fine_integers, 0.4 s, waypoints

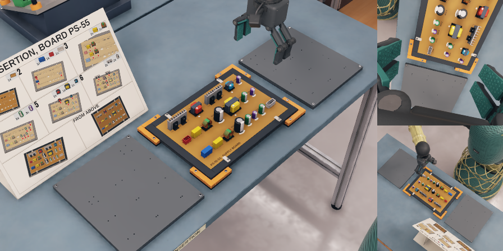R 662 -104 231, 2 1 -100, 100 9 2, 112. Camera -68 724 1102, 53 -44 -72, -63 -77 0
66198,-10353,23126,21146,23162,331,11152

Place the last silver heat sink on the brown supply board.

65916,-11110,23279,21216,23197,-33,11152
